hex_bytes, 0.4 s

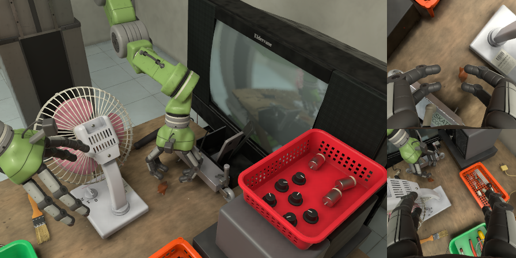R -208 486 423, 58 79 19, 22 8 -97, 126, tips 18 -74 147, 18 74 147, -18 74 147, -18 -74 147. L -36 658 589, -6 95 -30, -98 0 21, 40, tips 19 29 133, 18 -26 130, -18 -27 130, -18 27 130. Camera 1477, 2 64 77, 100 -2 0

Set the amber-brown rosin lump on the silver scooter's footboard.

8008008008008008000008008008008008008008008008008008008007F88A48C97E780E7FBAD78017CD7B58007E580D8007E580D80081B80D
